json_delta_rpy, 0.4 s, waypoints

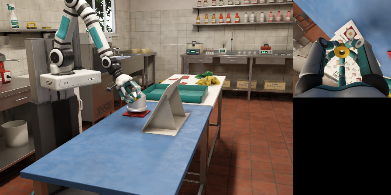R 537 149 185, 59 18 -78, -30 95 -1, 38, tips 0 -27 147, 24 -8 146, 15 21 147, -16 22 147, -26 -8 146. Base. Camera 1572 -865 543, -66 71 -24, 73 68 -2

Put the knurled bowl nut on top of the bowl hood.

{"arm": {"position": {"x": -46.3, "y": 53.4, "z": 18.5}, "rotation": {"roll": -15.2, "pitch": -1.2, "yaw": 27.7}, "grip": 0.14, "thumb": {"thumb_x": 0.0, "thumb_y": 14.6, "thumb_z": -6.6}, "index": {"index_x": -16.1, "index_y": 5.7, "index_z": -8.0}, "middle": {"middle_x": -12.1, "middle_y": -16.1, "middle_z": -9.5}, "ring": {"ring_x": 12.5, "ring_y": -16.7, "ring_z": -9.6}, "little": {"little_x": 17.8, "little_y": 5.6, "little_z": -9.1}}}
